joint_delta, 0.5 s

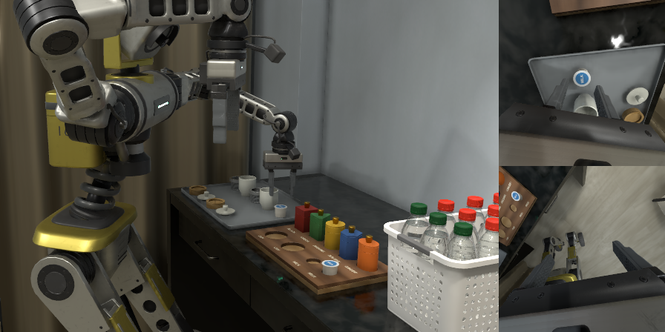R joints -8 125 37 119 -46 93 -135, 304 -265 391, 0 0 -100, 0 -100 0, 110. L joints 89 88 -109 107 -96 71 -56, 342 444 81, 0 0 -100, -97 -25 0, 49. Torso joints 374. Base. Camera 485 -1259 576, -14 96 -24, 99 14 2

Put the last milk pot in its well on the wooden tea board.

R500501500500500500500500 L484491492492492476507500 B500500500
